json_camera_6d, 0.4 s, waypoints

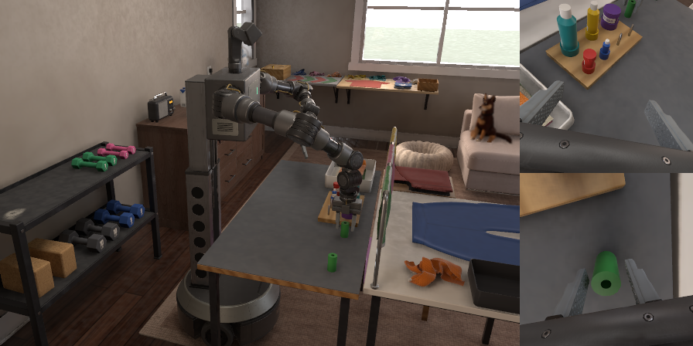R 344 217 1822, -1 93 36, 95 13 -29, 49. L 284 -87 2224, 18 86 -47, -97 8 -22, 107. Base. Camera 906, 1 -93 -36
{"right": {"position": [0.344, 0.217, 1.822], "rotation": [0.315, -0.340, 0.886, 0.949, 0.125, -0.290], "gripper": 0.049}, "left": {"position": [0.284, -0.087, 2.224], "rotation": [0.156, -0.496, -0.854, -0.971, 0.082, -0.224], "gripper": 0.107}, "base": [0.000, 0.000, 0.000]}

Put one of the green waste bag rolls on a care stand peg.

{"right": {"position": [0.344, 0.217, 1.822], "rotation": [0.328, -0.341, 0.881, 0.945, 0.124, -0.304], "gripper": 0.043}, "left": {"position": [0.283, -0.088, 2.225], "rotation": [0.156, -0.494, -0.855, -0.972, 0.077, -0.222], "gripper": 0.107}, "base": [0.000, 0.000, -0.001]}
